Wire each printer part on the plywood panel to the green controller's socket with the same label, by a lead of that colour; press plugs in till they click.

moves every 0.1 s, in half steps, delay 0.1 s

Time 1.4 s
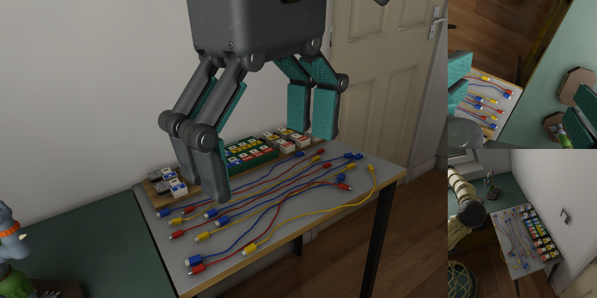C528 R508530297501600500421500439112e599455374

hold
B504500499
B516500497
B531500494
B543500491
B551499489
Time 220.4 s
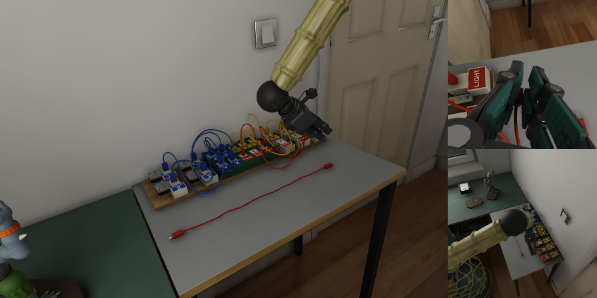C528 R569594442568568526507529405010e605459419

R499492497509526527500e551486510
R499494497510526525500e551488510
R499496497510528525500
R497494496510526525500
R496492498511526526500
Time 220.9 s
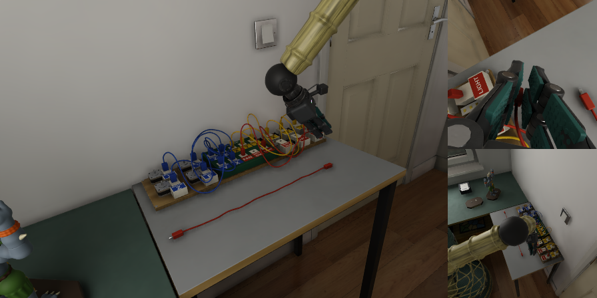C528 R569593442557580518479535409010e615456421

R496494498511526528500e555488503
R498498499511526528500
R497498501511524528500
R496496500511524528500
R493496501511524528500
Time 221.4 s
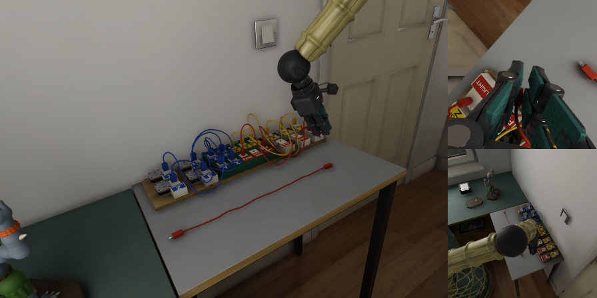C528 R568592441539591515449535421010e628453421

R494498504508524529500e555496503
R493500505507522530500
R492500507509520531500
R488502510509520531500
R486504515508518533500e553510507
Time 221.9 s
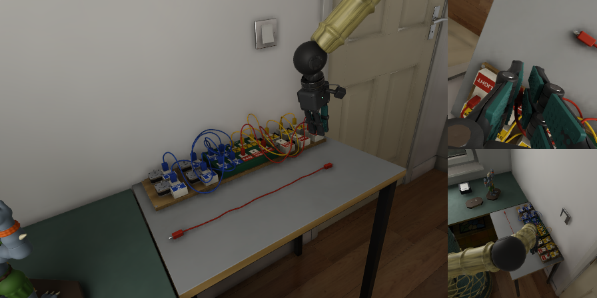C528 R567592443517597517426524437010e641451421

R479512532505518534500
R469524556505516534500
R465524565503510529500e520540522
R467516555503506517500e511534519
R479504537503502508500
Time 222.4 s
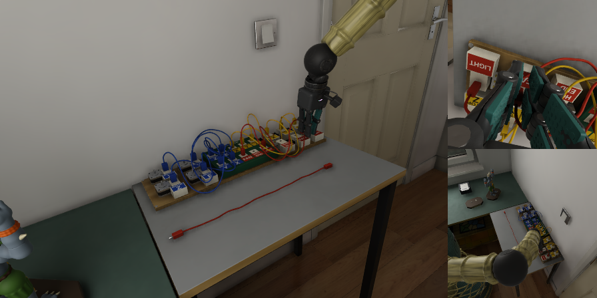C528 R560596453492598520413503450010e651457424

hold
R496498503
R500498500
hold
hold
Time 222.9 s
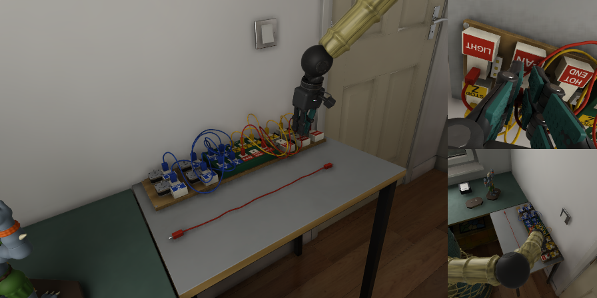C528 R557596458488597522413500451010e651459426

hold
hold
R499502497
R497504496499502502500
R497508496
R499510497500500500500
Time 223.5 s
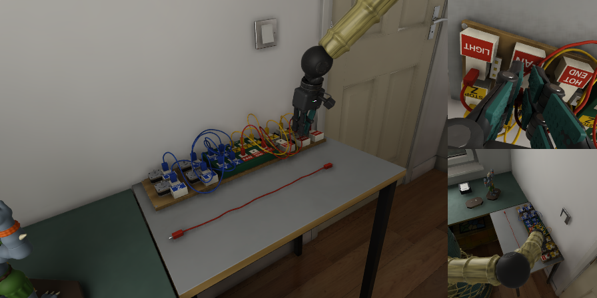C528 R557597458488597521412500452010e651460426

R500518500
R500524500498500499500
R500528500495500497500
R501530498
R501526498
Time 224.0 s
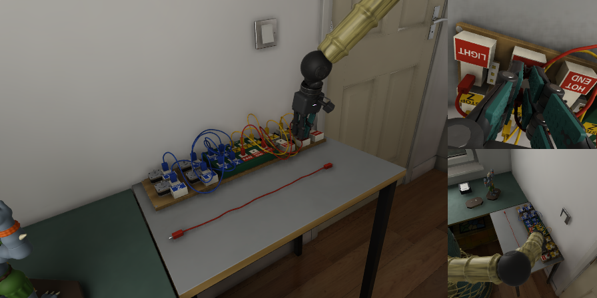C528 R557600458488597521412500452010e649461427

R501522498
R501514498e504510505
R501504498500500500500e506506501
R501502498
hold
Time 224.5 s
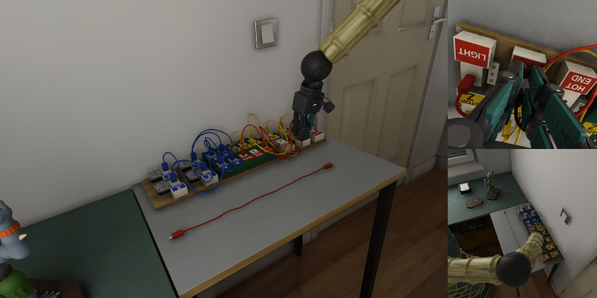C528 R557600458488597521412499452010e650462427

hold
R501502498501498498512
hold
R501502498500500500500
R496504498
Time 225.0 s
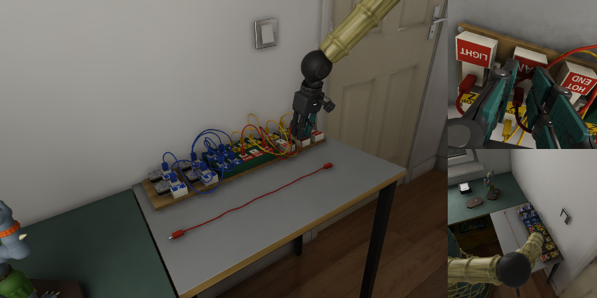C528 R557600458488597521413500451022e650462427

R497490496497500501500
R501466494492502503500
R505436491487506504500e558492491
R508410488481508506500e580496489
R508398484474510507500e585500487
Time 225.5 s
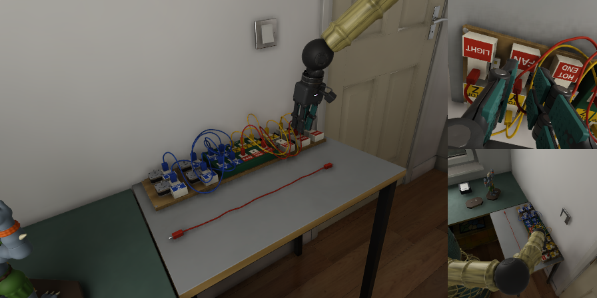C528 R558588456486598512411493455023e660460425

R511398479470512507500e581504487
R514412473467514508500e573510490
R516436468468518506500e564518494
R515460463466520505500e550524499
R511482456466520505500
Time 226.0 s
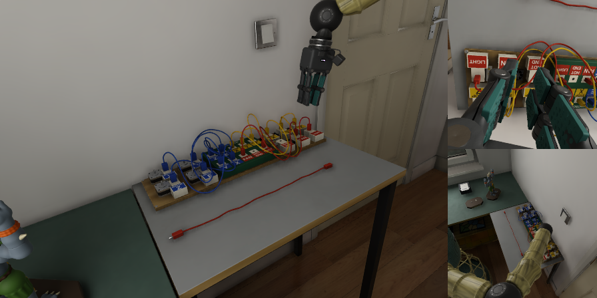C528 R561568450480597490407478470023e676462423

R498496447466522505500
R476506436467522503500
R453512429470522502500e474516516
R433514423472522502500e459514519
R425516423475520501500e444512521
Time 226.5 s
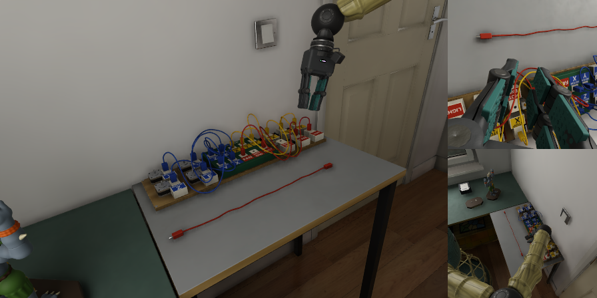C528 R555569434472590467405470497023e679467424

R419518425479518503500e438512520
R416520428480518503500e436512519
R416520428480518503500e432516519
R417520429480518503500e433518517
R417520429480518503500e434520516
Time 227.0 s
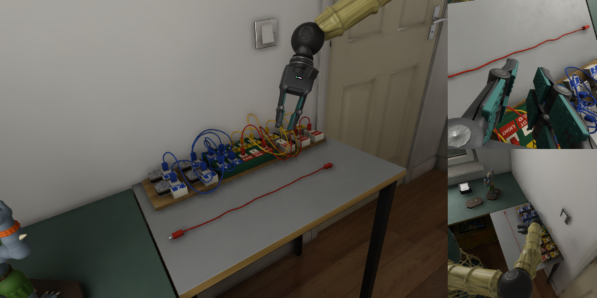C528 R532574412464582455407471521023e658470430

R417520429480518503500e432522515
R416518428480518503500e430526514
R417520429481518502500e430530514
R416520431480518503500
R416520431480520503500
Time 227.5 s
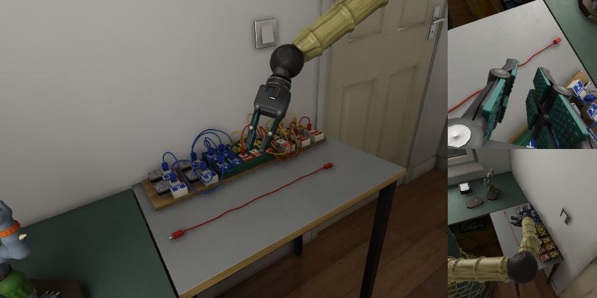C528 R510579394455572448412475541023e639476434

R417520429482520504500
R418520427482518504500
R417522429481518506500e437554508
R419524430481520506500e434566507
R421524431481520506500
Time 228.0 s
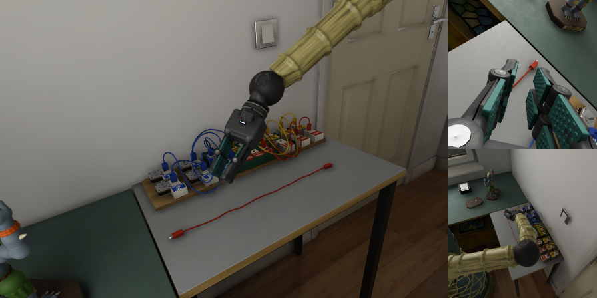C528 R488585375444562445421481559023e620488435

R424524434478520507500
R426528442475522510500
R440536458474524511503
R456540476473526513500
R471538490475524514500
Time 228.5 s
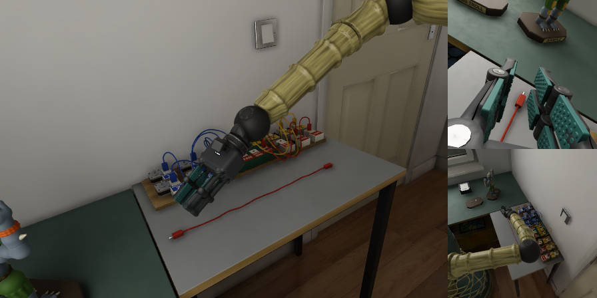C528 R472592362431547445434490575026e610507436

R485536503477522515500
R491536509478520516500
R495534511481516515500
R497528510485514512500
R500518504491508509500
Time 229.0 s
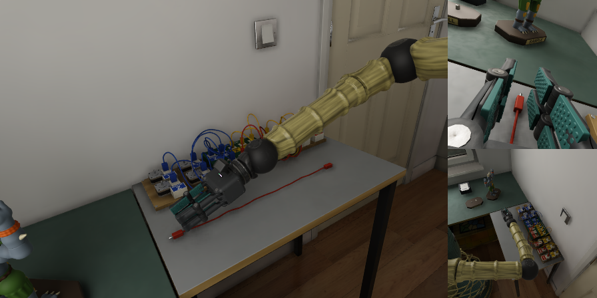C528 R468601363417528451449499586026e620545437

hold
R500500500
hold
R498500499
R492506498
R487510498
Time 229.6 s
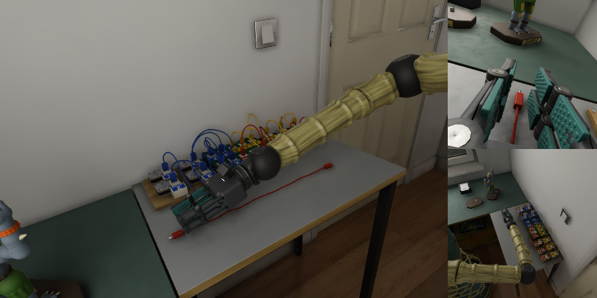C528 R468602363416524452451500587026e624556436

R486516497
R487520500
R491518500
R496512498
hold
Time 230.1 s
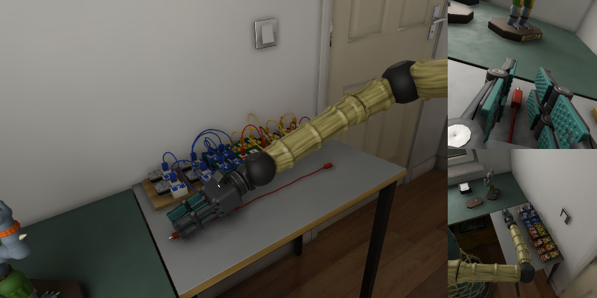C528 R465607363416524452451500587026e621560434

hold
hold
R500500500500500500474
hold
hold
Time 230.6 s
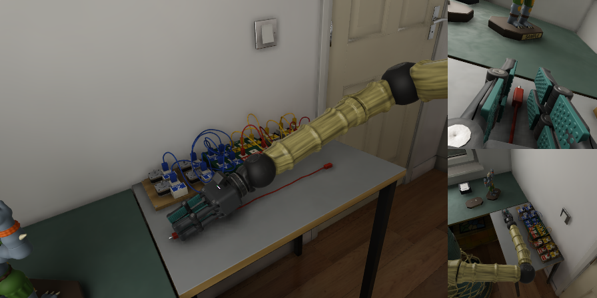C528 R465607363416524452451500587021e621560434

hold
R498492499502498496500
R498476499505496494500
R499460502509490491500
R505454507515486488500
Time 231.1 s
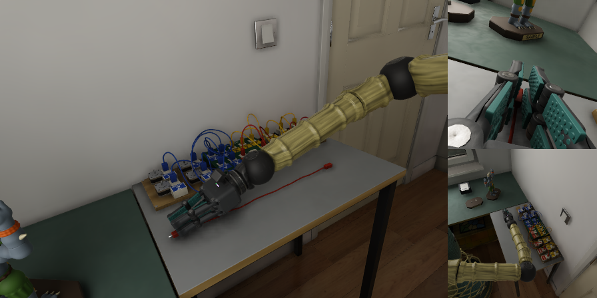C528 R465604363417528451449499586010e617549436

R508450515518484487500
R513450522519480485500
R519452530522476484500
R523450539525474486500
R527450540527472487500
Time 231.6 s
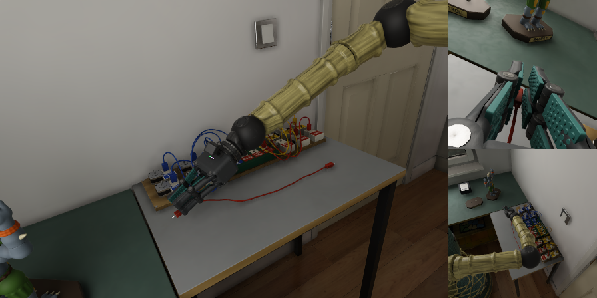C528 R467593368429543445436493577010e611517437

R528454541529472488500
R531460540528470489500
R533466541529470492500
R536472543528470494500
R541478543528470494500
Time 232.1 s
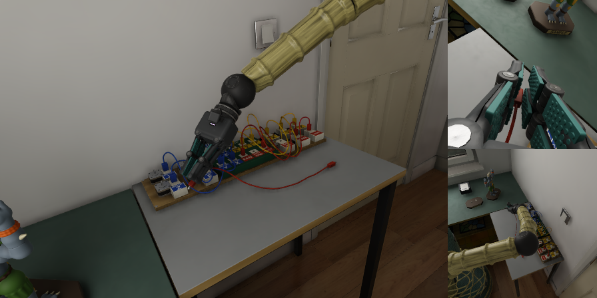C528 R475581379448563442418483555010e609487432

R543482544529470497500
R543486547529470497500
R547490549529470497500
R550494548530472499500e521464490
R552500547530472499500
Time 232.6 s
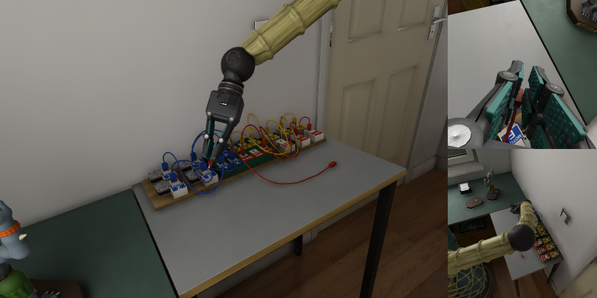C528 R487577391465578449407475525010e612472427

R555504550530472499500
R555504550530472499500
R557506551530474498500
R559508552532474498500e520460483
R557510551532476498500e520462483
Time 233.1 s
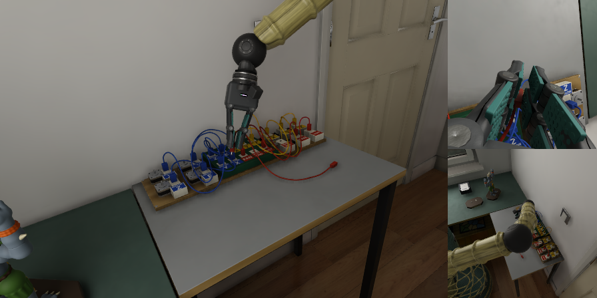C528 R502577405476590464404472494010e618462425

R557512551533476497500e515458479
R555514555536478496500e506454474
R554518552536480496500
R548526551536482496500
R542534550537482494500
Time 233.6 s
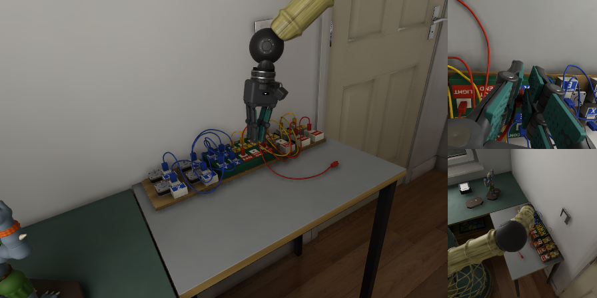C528 R517581419482598489408480467010e623451419

R522550549538484492500e423462452
R499570547538488492500e382478445
R483564543530492495500
R478538543518496496500
R484512532
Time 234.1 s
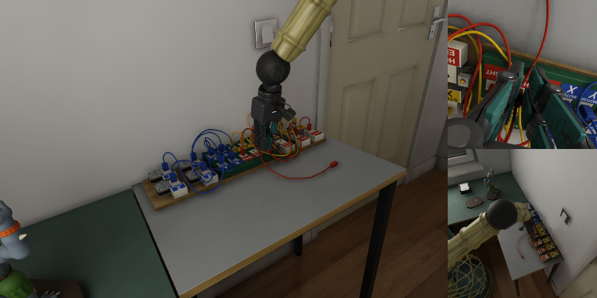C528 R521595432488598517412497452010e603445408

R491504513503500499500
hold
hold
hold
R502502501
